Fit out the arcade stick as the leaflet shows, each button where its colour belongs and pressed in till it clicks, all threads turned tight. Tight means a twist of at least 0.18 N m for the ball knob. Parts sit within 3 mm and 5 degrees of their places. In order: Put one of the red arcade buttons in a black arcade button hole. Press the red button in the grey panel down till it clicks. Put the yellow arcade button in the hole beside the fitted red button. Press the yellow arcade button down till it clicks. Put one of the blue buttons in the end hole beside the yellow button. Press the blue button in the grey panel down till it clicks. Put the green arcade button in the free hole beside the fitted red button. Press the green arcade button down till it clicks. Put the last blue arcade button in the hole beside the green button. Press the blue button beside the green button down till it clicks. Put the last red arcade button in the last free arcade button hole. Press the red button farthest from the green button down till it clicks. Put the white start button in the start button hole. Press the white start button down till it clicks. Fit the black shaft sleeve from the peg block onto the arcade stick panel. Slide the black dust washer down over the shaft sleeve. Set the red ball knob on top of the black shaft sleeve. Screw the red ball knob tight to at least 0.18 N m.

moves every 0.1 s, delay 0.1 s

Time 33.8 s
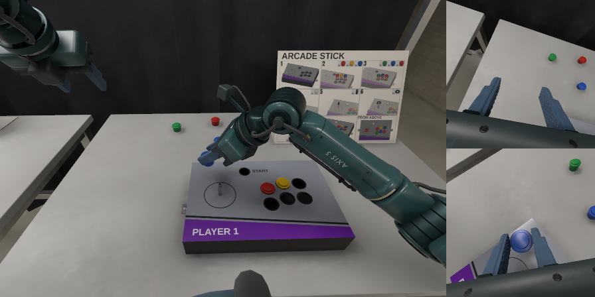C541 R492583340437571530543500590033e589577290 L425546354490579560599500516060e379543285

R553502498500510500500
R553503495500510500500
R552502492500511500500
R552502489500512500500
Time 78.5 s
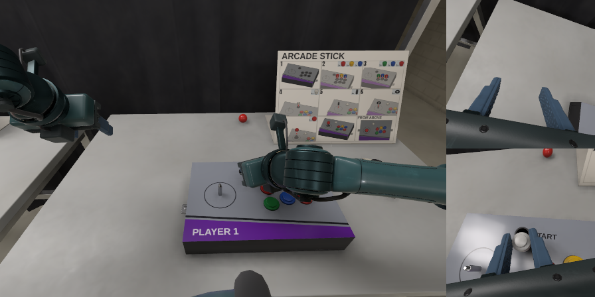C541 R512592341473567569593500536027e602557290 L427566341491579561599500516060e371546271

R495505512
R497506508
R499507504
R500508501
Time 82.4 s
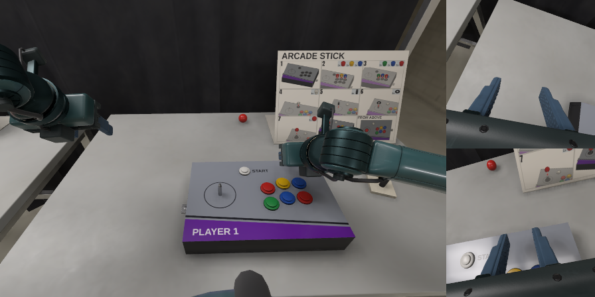C541 R549591348500570571600502498036e616554278 L427566341491579561599500516060e371546271

R556503499497517500500
R556503497497517500500
R556503496498517500500
R556502494498517500500
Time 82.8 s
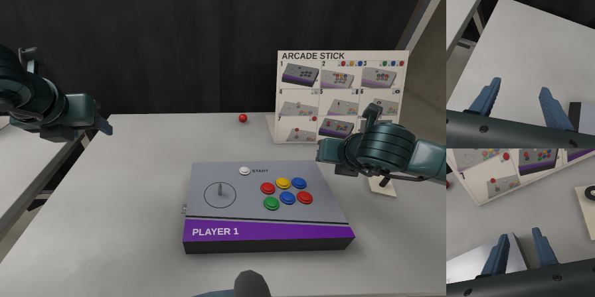C541 R574592347518573566596502472036e624552267 L427566341491579561599500516060e371546271

R556503492498517500500
R555502491498517500500e512493476
R553503491497516501500e510493478
R550505490497516501500e508495481
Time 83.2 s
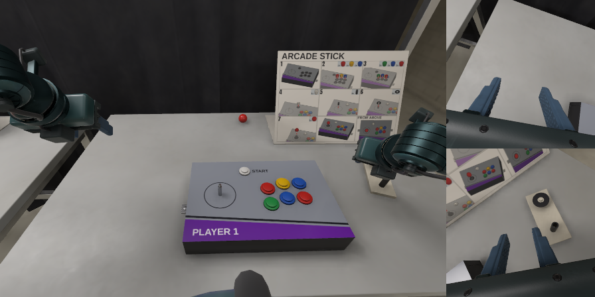C541 R595594344531575558588501452036e629550256 L427566341491579561599500516060e371546271

R538510491498514500500e504499489
R521514495499511499500
R507513498499507500500
hold
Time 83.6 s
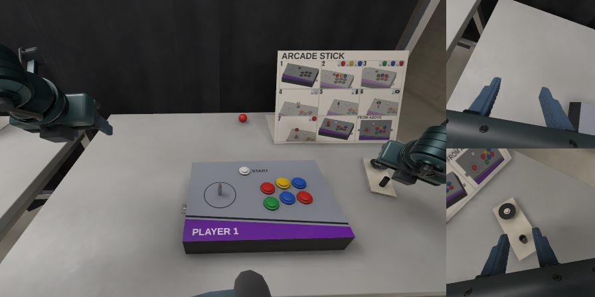C541 R606598342540577550578500438036e630550254 L427566341491579561599500516060e371546271

hold
hold
R501508503500500499500
R503517506
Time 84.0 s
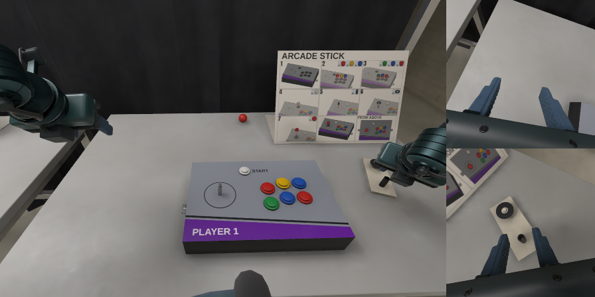C541 R606600342541576550578500437036e629551255 L427566341491579561599500516060e371546271

R503520505
R501517502
R500509501
R500503500
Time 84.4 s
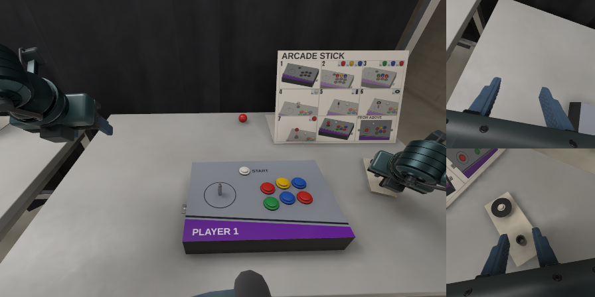C541 R606607344541576550578500437036e629553256 L427566341491579561599500516060e371546271

hold
R500500500500500500464
hold
hold
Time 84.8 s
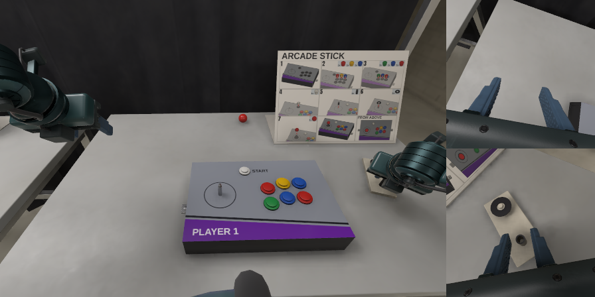C541 R606607344541576550578500437022e628553256 L427566341491579561599500516060e371546271

hold
hold
hold
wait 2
R500489500
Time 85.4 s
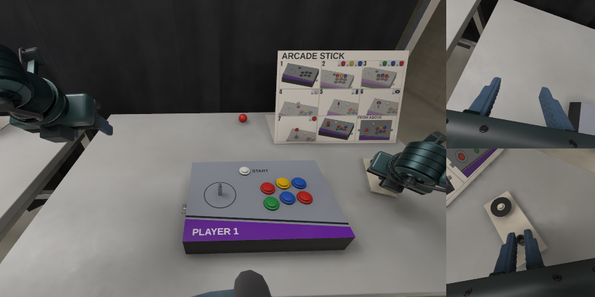C541 R606607344541576550578500437013e628553256 L427566341491579561599500516060e371546271

R499477499
R493466498
R484461497500497500500
R470468496500491500500
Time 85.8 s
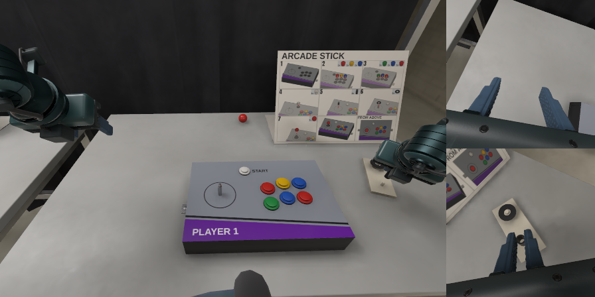C541 R603593343540576551579500439013e629550256 L427566341491579561599500516060e371546271

R458481494499485500500e498492507
R451489492500483500500
R447493491500483500500
R446496490500483500500
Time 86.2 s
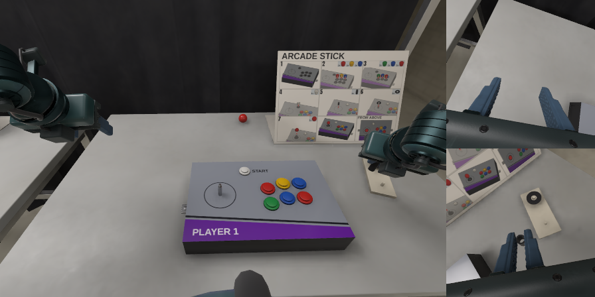C541 R582587339527576559591499459013e627548260 L427566341491579561599500516060e371546271

R445496490500483500500
R446495491499483500500
R446495491499483501500e485499525
R446495490500483501500e484498525
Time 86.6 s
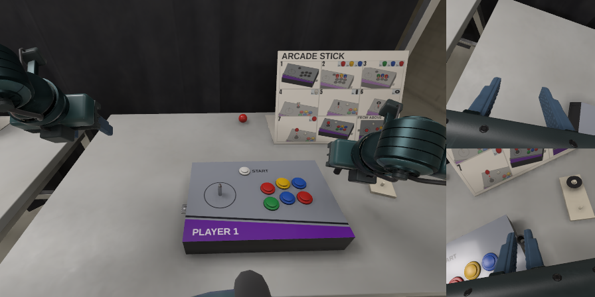C541 R558585334510577563599499485013e622549270 L427566341491579561599500516060e371546271

R445495489500483500500e481499528
R445496489500483500500e478500529
R445496489500483500500
R445495489500482501500
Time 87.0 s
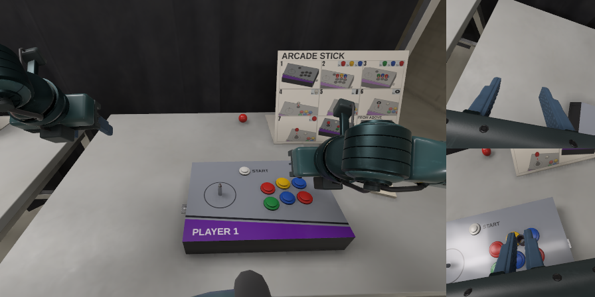C541 R531582328492577564599499514013e612549283 L427566341491579561599500516060e371546271

R446494489500482501500
R445494489500483500500
R446496489499484500500e468497525
R450499489499483500500e469497520
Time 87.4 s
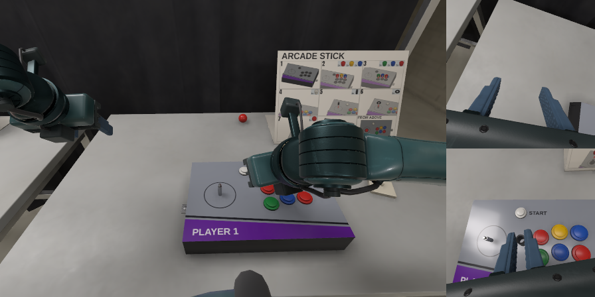C541 R510581324477577560593500536013e598549294 L427566341491579561599500516060e371546271

R458502490500484501500e476502513
R474508493500487501500e490506505
R489512497500490501500e502507498
R498509499
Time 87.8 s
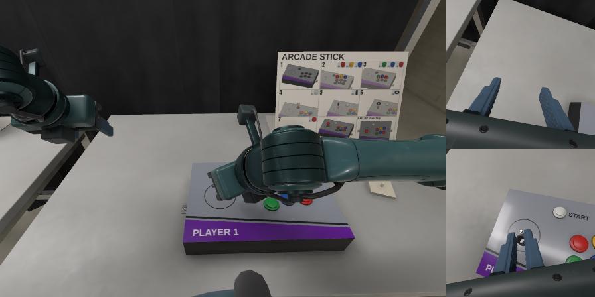C541 R498584321465577554584500554013e592551297 L427566341491579561599500516060e371546271

R500503500
hold
hold
R498501504
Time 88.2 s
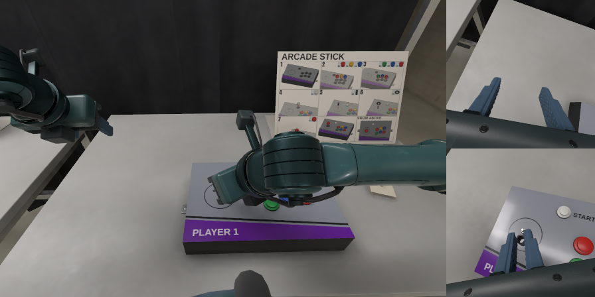C541 R498585321465577553584501555013e592551297 L427566341491579561599500516060e371546271

R496501509
R494502510
R495502509
R496502507
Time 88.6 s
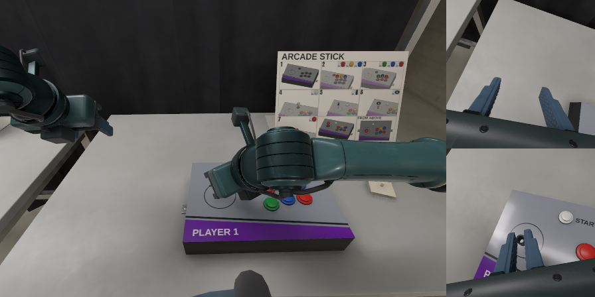C541 R495585325465577553584501555013e590552298 L427566341491579561599500516060e371546271

R497502505
R499503502
R500503500
R500504500
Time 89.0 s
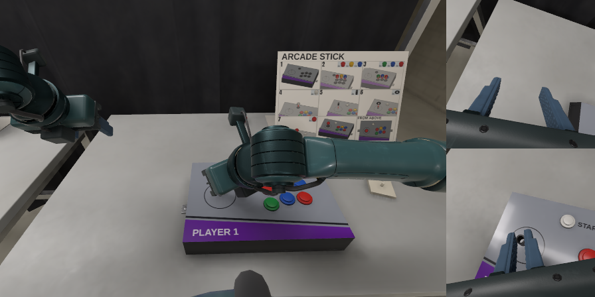C541 R495587326465577553584501555013e590553298 L427566341491579561599500516060e371546271

R500506500
R500508500
R501510500
R501515500499500499500
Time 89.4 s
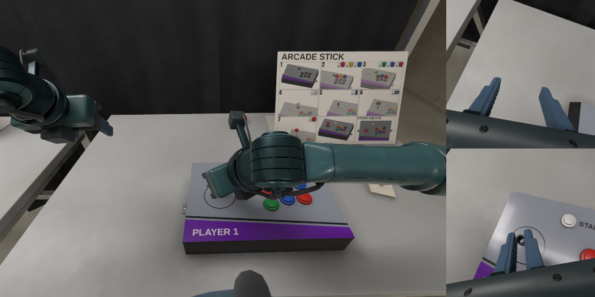C541 R495588326464575555584500555013e590554298 L427566341491578561599500516060e371546271

R501521501
R501526500
R502527499
R500512500
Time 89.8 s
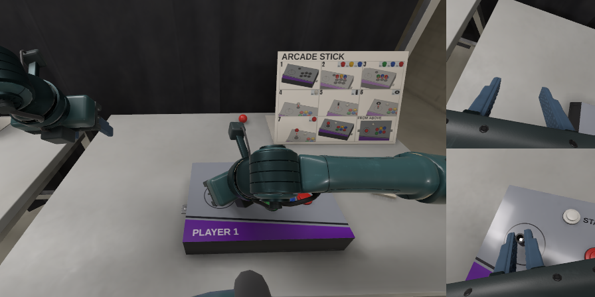C541 R495594326464576554584500555013e590557297 L427566341491579561599500516060e371546271

R500511501
R500508501
hold
hold
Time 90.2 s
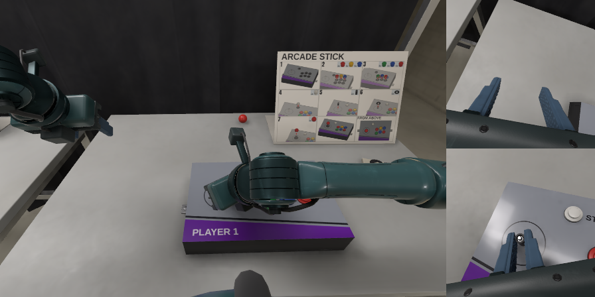C541 R495596326464576554584500555013e590559297 L427566341491579561599500516060e371546271

hold
R500500500500500500500
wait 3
R500500501500500500512
hold
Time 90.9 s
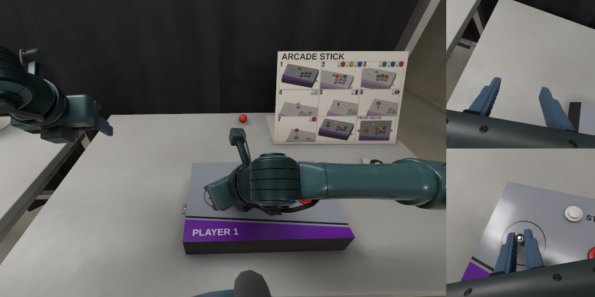C541 R495596326464576554584500555014e590559297 L427566341491579561599500516060e371546271

hold
hold
hold
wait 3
R499500500499500499500
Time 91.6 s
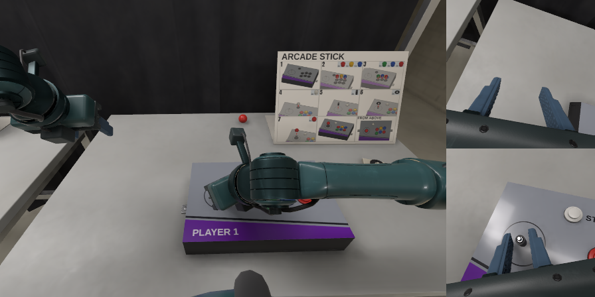C541 R495596326464576554584500555025e590559297 L427566341491579561599500516060e371546271

hold
hold
hold
R500490500
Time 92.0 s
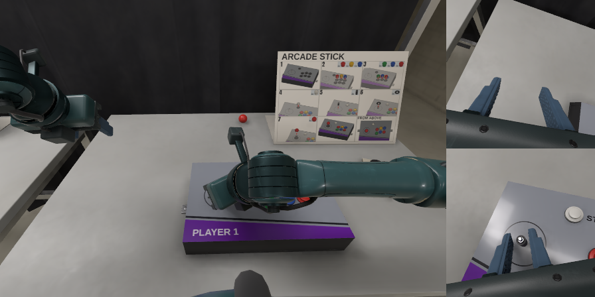C541 R495596326465577554584500555025e590558297 L427566341491579561599500516060e371546271

R502480501500501500535
R515476504500503500500
R530478509500506500500
R543488513500510500500
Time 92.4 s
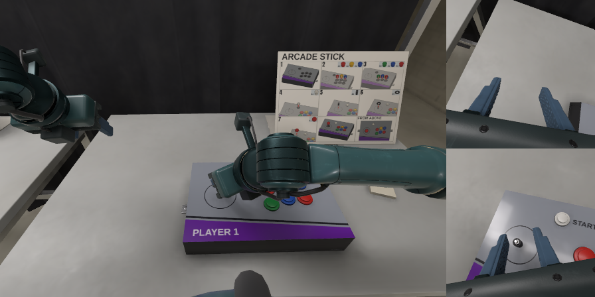C541 R502586328468577556586500551047e595553295 L427566341491579561599500516060e371546271

R551500515500512500500
R554505515500512500500e536497473
R555505516500512500500
R555505516500512500500
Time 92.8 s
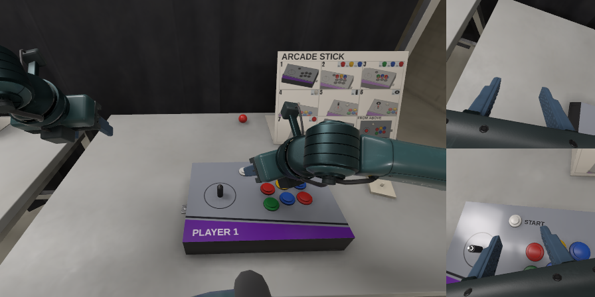C541 R527588336479577561595500532060e610552284 L427566341491579561599500516060e371546271

R555506515500513500500
R555505515500513500500
R555504516500512500500
R555505516500512499500e517495475
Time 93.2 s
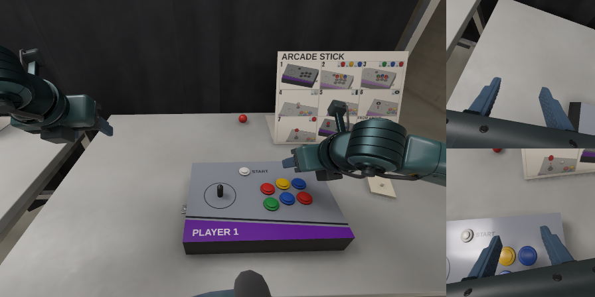C541 R549590342489577563599500516060e621552271 L427566341491579561599500516060e371546271

R555505515500513499500e515493477
R555505515500513500500
R554504515501512500500
R554504514501512500500
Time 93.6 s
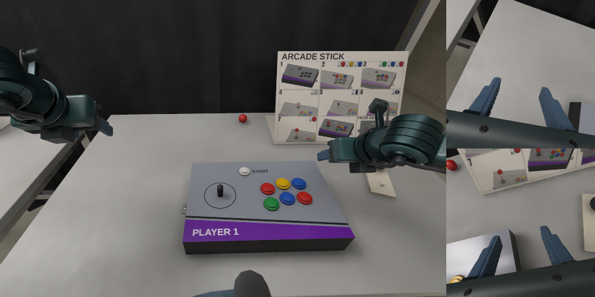C541 R573592349502577564600500497060e626550262 L427566341491579561599500516060e371546271

R554505514500513500500
R554505514500513500500
R554505515500512500500
R552506514500512500500e502497496
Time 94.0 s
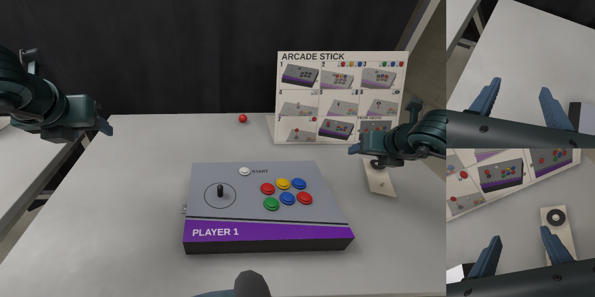C541 R599595357515577562597500476060e628550257 L427566341491579561599500516060e371546271

R548508512500512499500
R533512508501511499500
R514516503501508500500
R504511501500505500500
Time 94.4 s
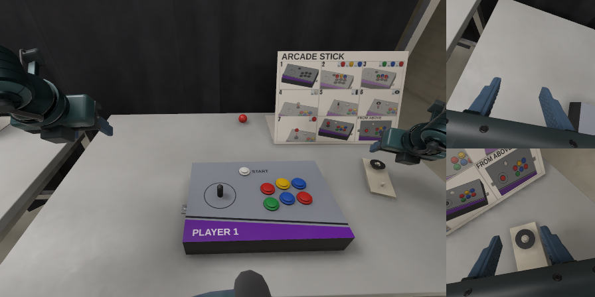C541 R611600360524576560592500462060e628551258 L427566341491579561599500516060e371546271

R500504500
hold
hold
R501509503
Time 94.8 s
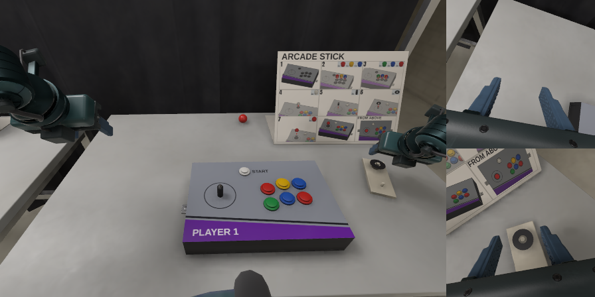C541 R611601360525576559592500461060e628552258 L427566341491579561599500516060e371546271

R502519506
R502522505
R500519503
R500510502
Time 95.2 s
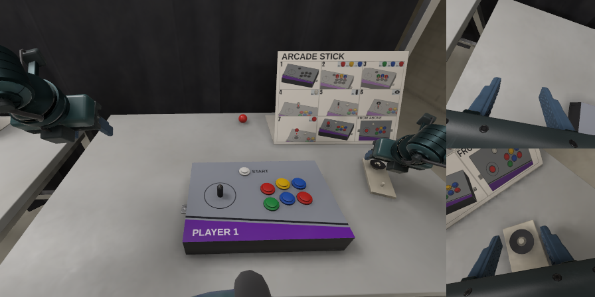C541 R612609362525576559592500461060e626555260 L427566341491579561599500516060e371546271

R500504500
hold
R500500500500500500460
R500500500500500500460
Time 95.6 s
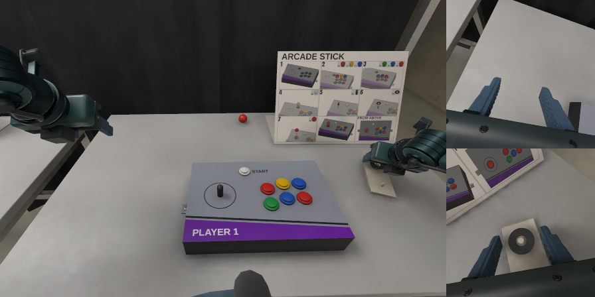C541 R612610362525576559592500461055e626555260 L427566341491579561599500516060e371546271

R500499500500500500460
R500499500500500500460
R500500500500500500490
R500500500500500500490
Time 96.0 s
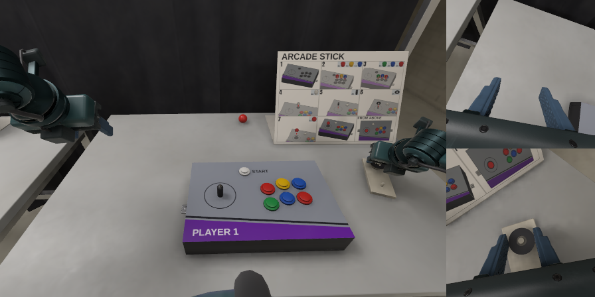C541 R612610362525576559592500461039e626555260 L427566341491579561599500516060e371546271

R500500500500500500490
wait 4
R500490500
R499478500
R493466498500499500500
R484461495500498500500
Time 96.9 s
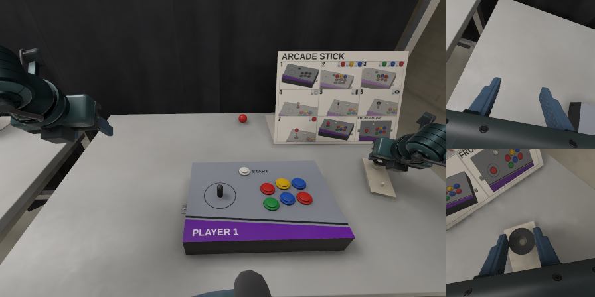C541 R611603362525576559592500461039e627552260 L427566341491579561599500516060e371546271

R470469492499494500500e502489499
R457481489499489500500e501492500
R451491487500488500500e500498501
R448495486500488500500e498500505
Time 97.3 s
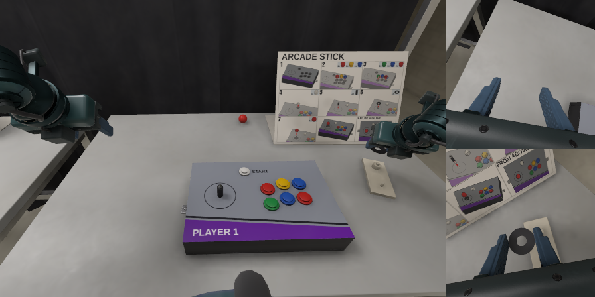C541 R597592358518577562596499472039e627550260 L427566341491579561599500516060e371546271

R447497485500488500500e496499509
R448497485500488500500e495502510
R448498485499488500500e493502514
R448498485499488500500
